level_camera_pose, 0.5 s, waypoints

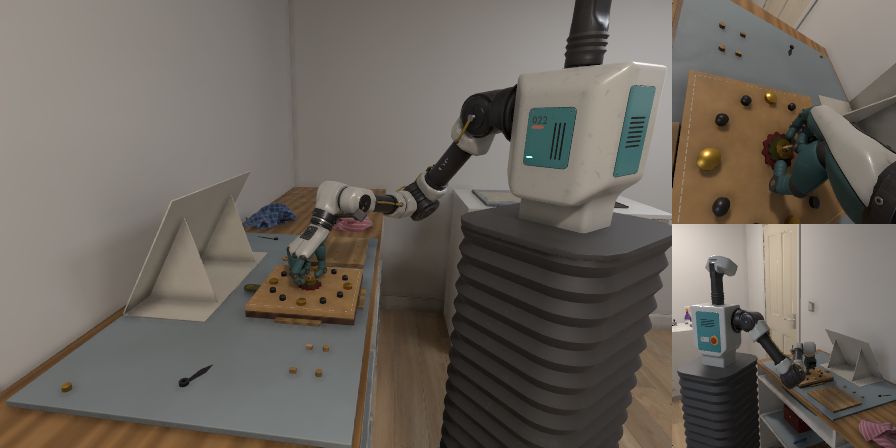R -65 387 820, 0 100 1, -68 1 -73, 20, tips 16 23 106, 17 71 108, 7 43 74, -10 40 66, -21 39 60. Base. Camera 434, 0 28 96, 100 0 0
R484597455500600501432501427020t500500500i500500500m500500500r500500500l500500500 B500500500

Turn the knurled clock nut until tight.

R484597455500600500517500401014t501505500i501495500
